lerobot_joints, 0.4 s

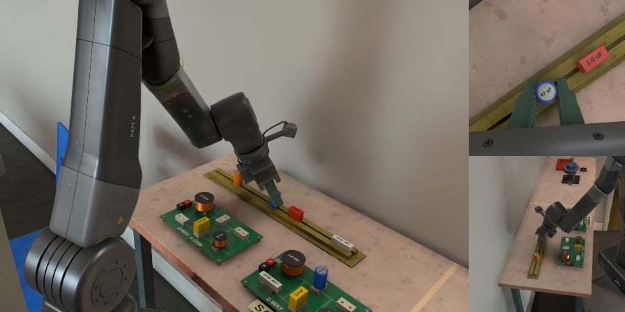R joints 18 25 115 -43 28 83, 429 -248 38, 19 -40 -90, -91 -42 0, 20. Torso joints 330. Camera -365 -304 563, 86 16 -47, 21 -98 4
{"j1.pos": 18.5, "j2.pos": 25.1, "j3.pos": 115.5, "j4.pos": -43.2, "j5.pos": 27.6, "j6.pos": 83.3, "grip.pos": 18, "t1.pos": 329.8}

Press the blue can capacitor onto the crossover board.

{"j1.pos": 18.3, "j2.pos": 20.5, "j3.pos": 115.9, "j4.pos": -37.1, "j5.pos": 27.8, "j6.pos": 70.8, "grip.pos": 0, "t1.pos": 329.7}
